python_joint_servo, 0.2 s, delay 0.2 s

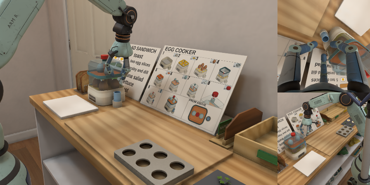R joints -12 23 87 11 60 -84, 517 159 157, 1 20 -98, -1 98 20, 40, tips 0 -28 147, 24 14 146, -24 14 146. Torso joints 280. Base. Camera -43 -716 395, 58 76 -30, 80 -60 0
arm.servo_j([-0.209, 0.407, 1.512, 0.199, 1.045, -1.466])
arm.gripper.move(0.040)
arm.move_thumb(0.000, -0.028, 0.147)
arm.move_index(0.024, 0.014, 0.146)
arm.move_middle(-0.024, 0.014, 0.146)
torso.move(0.280)
base.move(0.000, 0.000, 0.000)

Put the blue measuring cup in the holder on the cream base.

arm.servo_j([-0.240, 0.222, 1.572, 0.073, 1.188, -1.374])
arm.gripper.move(0.070)
arm.move_thumb(0.000, -0.043, 0.147)
arm.move_index(0.037, 0.022, 0.146)
arm.move_middle(-0.037, 0.021, 0.146)
